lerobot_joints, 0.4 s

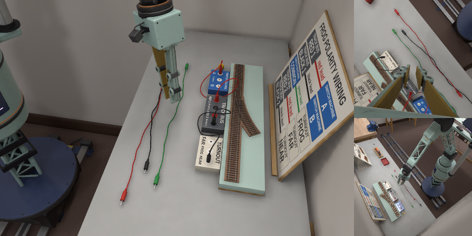R joints -36 34 114 -23 23 -22, 664 405 994, 24 -1 -97, -95 19 -24, 24. Torso joints 157. Base. Camera 1155 -53 1595, -49 48 -73, 70 72 0
{"j1.pos": -36.5, "j2.pos": 34.1, "j3.pos": 114.1, "j4.pos": -23.2, "j5.pos": 22.7, "j6.pos": -22.0, "grip.pos": 13, "t1.pos": 157.5, "forward.pos": 0.0, "left.pos": 0.0, "turn_left.pos": 0.0}

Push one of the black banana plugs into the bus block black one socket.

{"j1.pos": -37.0, "j2.pos": 36.5, "j3.pos": 112.8, "j4.pos": -40.6, "j5.pos": 31.1, "j6.pos": -20.2, "grip.pos": 13, "t1.pos": 157.5, "forward.pos": 0.0, "left.pos": -0.1, "turn_left.pos": 0.0}
